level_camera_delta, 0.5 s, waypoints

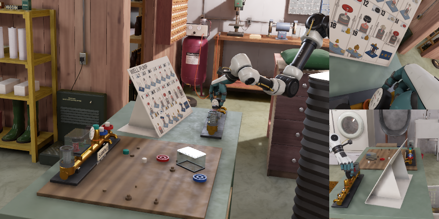R 261 492 1852, -2 100 3, -60 -3 80, 26, tips 15 20 124, 16 75 126, 7 45 62, -10 42 56, -22 42 51. Base. Camera 1482, 1 28 96, 100 -4 0

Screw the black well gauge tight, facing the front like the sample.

R500500500501502500485t504520496i501478495m500500500r500501500l500500500 B500500500
